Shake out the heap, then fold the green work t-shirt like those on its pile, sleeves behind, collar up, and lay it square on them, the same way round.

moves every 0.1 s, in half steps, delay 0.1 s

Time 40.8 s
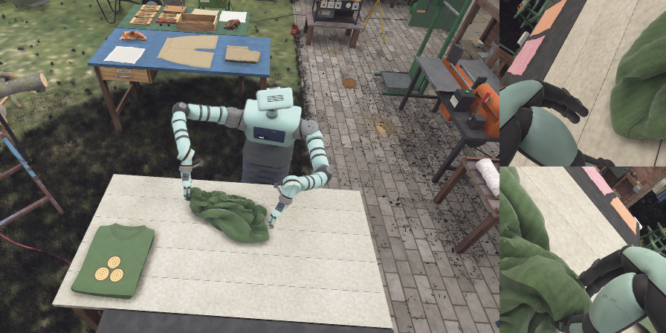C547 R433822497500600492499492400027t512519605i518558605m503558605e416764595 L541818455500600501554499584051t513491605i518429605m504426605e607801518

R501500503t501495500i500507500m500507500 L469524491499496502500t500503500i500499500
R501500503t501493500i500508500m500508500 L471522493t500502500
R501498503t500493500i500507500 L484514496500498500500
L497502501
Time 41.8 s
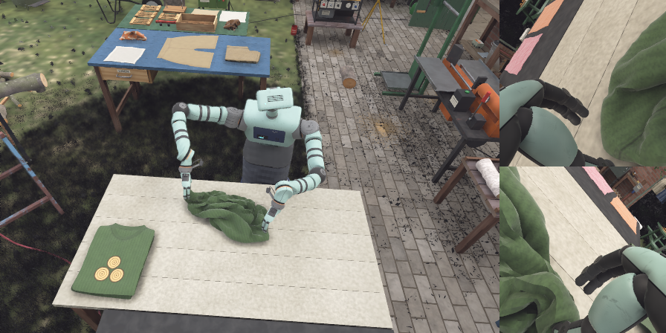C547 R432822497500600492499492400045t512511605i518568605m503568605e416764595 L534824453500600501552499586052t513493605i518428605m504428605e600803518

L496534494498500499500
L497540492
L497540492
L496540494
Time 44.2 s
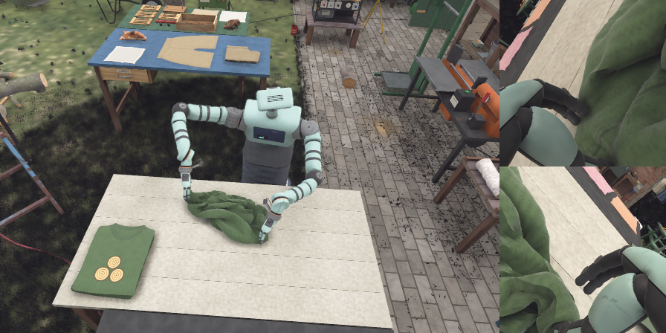C547 R432823497500600492499492400045t512511605i518568605m503568605e416764594 L531842449500600499552501586052t513493605i518428605m504428605e597811520

hold
Lm499501501
Li500501501
hold
Lt500499500i500503500m500502500
L503500503503500499500t500493500i500505500m500503500
L503502503t501481498i499512499m501507499
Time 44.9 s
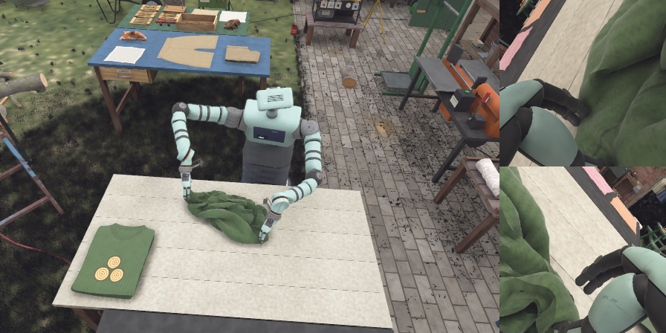C547 R432822497500600492499492400045t512511605i518568605m503568605e416764595 L531841449500600499552501586052t513493605i518428606m503429606e597811520

Lt502471494i499519497m501510498
Lt501478495i500516497m500510498
L504502501t500490498i500510498m500508499
Lt499502501i500503500m500505500
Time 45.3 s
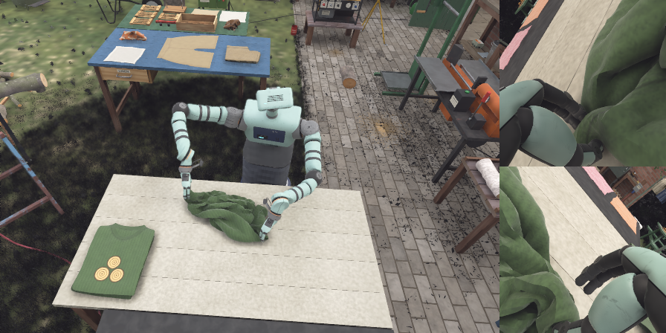C547 R432822497500600492499492400045t512511605i518568605m503568605e416764595 L531842449500600500552500586015t514469601i517444604m504438604e597811520

L503500503t499506503i500500501m500503501
Lt499506502i500499501
L503502503t500505502i500498501
Li500499501m500502500
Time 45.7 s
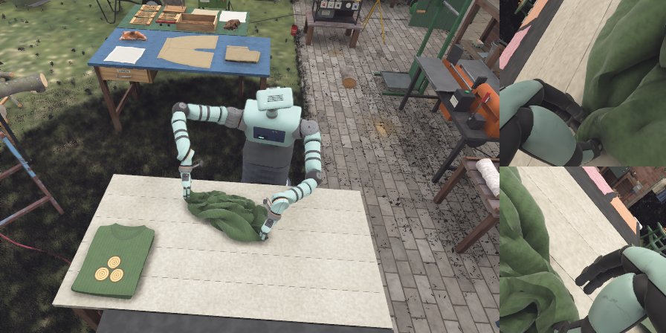C547 R432822497500600492499492400045t512511605i518568605m503568605e416764595 L531842449500600500552500586015t513472603i517446604m503442604e597811520

Lt500504501i500497501m500500501
Lt500508501i500492502m500495501
Lt500512501i501488502m500492501
Lt500511500i501487501m500491500
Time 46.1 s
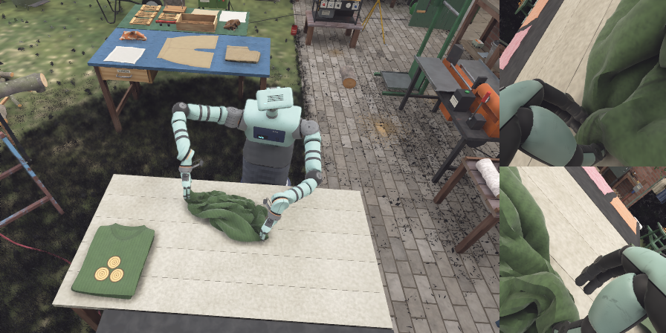C547 R432822497500600492499492400045t512511605i518568605m503568605e416764594 L531842450500600500552500586020t513476604i517446604m503442605e597811520

Lt500508500i501487501m500492500
Li500488500m500494500
L502502501i500490500m500499500
Lt500498500i500496500m500501500
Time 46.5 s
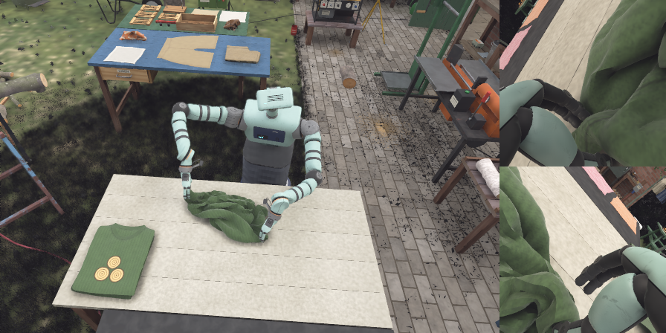C547 R432822497500600492499492400045t512511605i518568605m503568605e416764594 L531842450500600500552500586042t513487604i518435605m503431605e597811520

Lt500496500i500501500m500501500
Lt500488499i500507500m500503500
Lt500499500i500502501m500504500
Lt500493499i500505500
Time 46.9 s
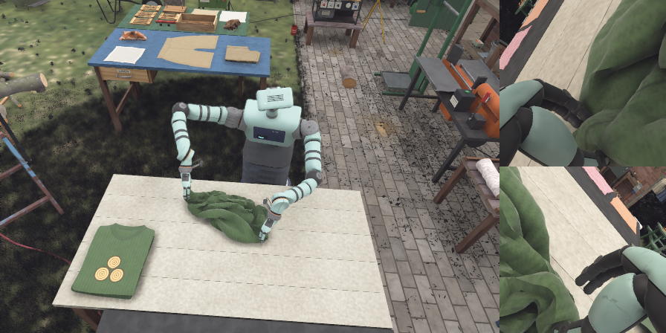C547 R432822497500600492499492400045t512511605i518568605m503568605e416764594 L531842449500600500552500586034t513481604i518436605m503433605e597811520

L504504501t502479494i500515497m500509498
Lt504466486i499524493m500513496
L503502503t504466484i499525492m500514496
Lt502480490m500511498
